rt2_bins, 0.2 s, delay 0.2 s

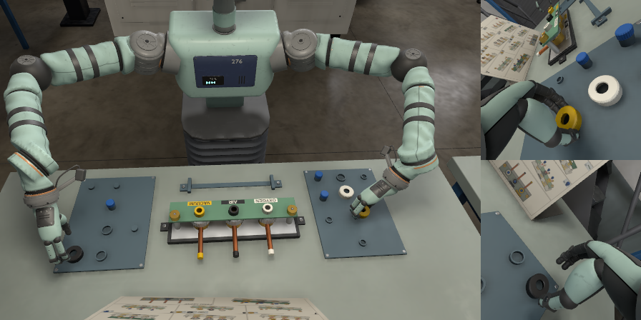R 611 -388 67, 0 0 -100, 99 13 0, 53, tips 13 6 104, 20 72 106, 5 73 105. L 532 348 20, 0 0 -100, -45 90 0, 32, tips 13 -14 104, 20 -60 105, 5 -60 105. Base. Camera 988 -31 771, -65 7 -75, 7 100 2

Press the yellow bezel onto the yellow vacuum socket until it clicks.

0 128 128 128 128 128 128 86 128 128 128 128 128 128 128 128 128 128 128 134 128 128 128 200 128 128 128 128 128 128 128 128 128 128 128 128
